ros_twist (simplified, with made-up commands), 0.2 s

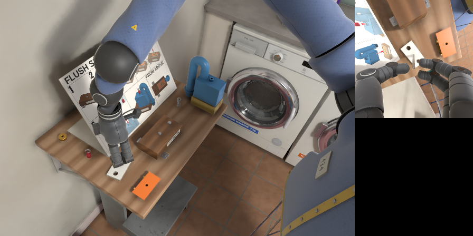R 677 -35 87, 0 0 -100, -73 68 0, 18, tips 0 -21 159, 15 20 160, -15 20 160. Camera 407 398 828, 14 -64 -75, -95 -31 8

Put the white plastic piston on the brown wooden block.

twist: {linear: {x: 0.000, y: 0.000, z: 0.000}, angular: {x: 0.00, y: 0.00, z: 0.00}}
gripper: {position: 0.009}
thumb: {thumb_x: 0.000, thumb_y: 0.026, thumb_z: -0.001}
index: {index_x: 0.000, index_y: -0.029, index_z: -0.001}
middle: {middle_x: 0.000, middle_y: -0.029, middle_z: -0.001}
